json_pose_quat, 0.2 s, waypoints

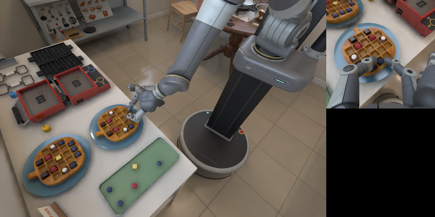R 553 -356 52, 41 -55 -73, -78 -63 4, 17, tips 0 -22 176, 30 125 157, 0 19 178, -30 123 158. Camera 823 -2 635, -51 -34 -79, -60 80 5
{"arm": {"position": [0.553, -0.356, 0.052], "rotation": [0.174, 0.842, -0.396, 0.322], "gripper": 0.017, "thumb": [0.000, -0.022, 0.176], "index": [0.030, 0.125, 0.157], "middle": [0.000, 0.019, 0.178], "ring": [-0.030, 0.123, 0.158]}}

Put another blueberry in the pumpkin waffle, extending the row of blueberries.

{"arm": {"position": [0.554, -0.355, 0.053], "gripper": 0.018, "thumb": [0.000, -0.022, 0.175], "index": [0.030, 0.124, 0.157], "ring": [-0.030, 0.126, 0.157]}}
